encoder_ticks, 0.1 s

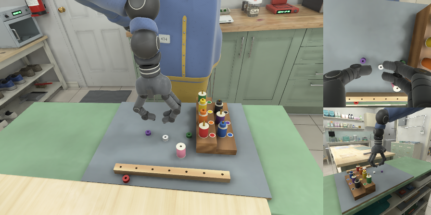R joints 124 15 -112 114 -62 25 89, 631 73 86, -1 5 -100, -17 98 5, 23, tips 0 -24 158, 15 22 160, -15 22 160. Torso joints 482. Camera 1080 271 509, -73 -30 -61, -32 94 -9
3462,2216,768,3343,1345,2332,3066,23,0,-24,158,15,22,160,-15,22,160,482

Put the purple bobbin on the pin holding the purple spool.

3455,2238,740,3353,1342,2312,3038,23,0,-24,159,15,22,160,-15,23,160,483
